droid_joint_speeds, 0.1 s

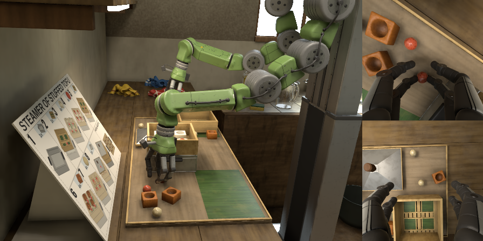R joints 19 -24 67 62 152 107 -142, 514 -319 943, 29 0 -96, 0 -100 0, 119, tips 18 -67 147, 18 67 147, -18 67 147, -18 -67 147. L joints 3 13 29 44 148 94 -89, 593 238 823, 13 8 -99, 51 -86 0, 31, tips 19 24 147, 18 -23 146, -18 -17 148, -18 17 148. Torso joints 809. Base. Camera 643 1201 1369, -11 -93 -34, -99 11 4

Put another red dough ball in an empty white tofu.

[0.00, 0.01, 0.00, -0.01, 0.00, 0.00, 0.00, 0.06, 0.000, 0.000, 0.000, 0.000, 0.000, 0.000, 0.000, 0.000, 0.000, 0.000, 0.000, 0.000, 0.00, 0.01, 0.00, -0.01, 0.00, 0.00, 0.00, 0.76, 0.000, 0.000, 0.000, 0.000, 0.000, 0.000, 0.000, 0.034, -0.022, 0.000, -0.026, -0.019, -0.001, 0.000, 0.000, 0.00]
